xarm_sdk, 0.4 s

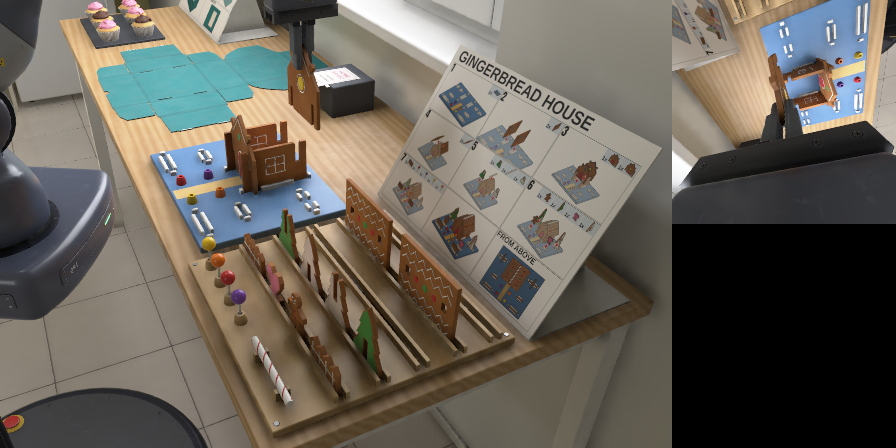R 445 350 234, 0 0 -100, -86 -51 0, 7. Base. Camera 578 -691 620, -6 82 -57, 100 8 1
arm.set_servo_cartesian([445.0, 350.0, 233.7, -179.7, 0.0, -59.4])
arm.set_gripper_position(51)
base.move(0.0, 0.0, 0.0)

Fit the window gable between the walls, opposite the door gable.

arm.set_servo_cartesian([408.2, 387.3, 223.9, -179.8, 0.2, -59.3])
